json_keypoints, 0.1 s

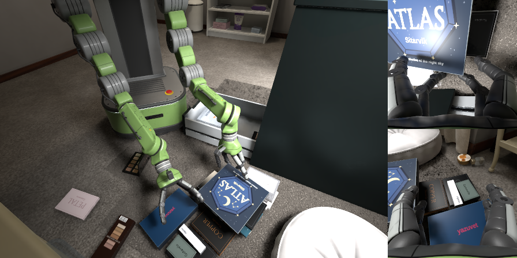R 733 47 128, 83 20 -51, 24 -97 0, 126, tips 18 -74 147, 18 74 147, -18 74 147, -18 -66 149. L 615 293 120, 27 4 -96, -85 -47 -26, 122, tips 19 49 146, 18 -89 139, -18 -20 147, -18 19 146. Camera 1030 17 783, -71 20 -67, 28 96 -2
{"right": {"points": [633.1, 22.9, 189.4, 715.9, 118.3, 128.0, 750.5, -23.6, 127.9], "thumb": [18.4, -73.9, 146.7], "index": [18.4, 73.8, 146.7], "middle": [-18.4, 73.7, 146.7], "ring": [-18.4, -66.4, 149.5]}, "left": {"points": [582.5, 288.3, 235.2, 555.0, 259.5, 101.5, 675.3, 325.9, 138.2], "thumb": [18.7, 49.1, 146.4], "index": [18.4, -89.1, 139.0], "middle": [-18.4, -19.7, 146.8], "ring": [-18.4, 19.4, 146.3]}}

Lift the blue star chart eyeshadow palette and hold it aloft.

{"right": {"points": [629.6, 29.2, 191.2, 712.3, 124.7, 129.7, 747.0, -17.2, 129.7], "thumb": [18.4, -73.8, 146.7], "index": [18.4, 73.6, 146.7], "middle": [-18.4, 73.6, 146.7], "ring": [-18.4, -75.6, 145.7]}, "left": {"points": [582.9, 287.5, 235.0, 555.7, 258.4, 101.3, 675.9, 324.9, 138.0], "index": [18.4, -89.4, 138.8], "middle": [-18.4, -19.5, 146.8], "ring": [-18.4, 19.4, 147.3]}}
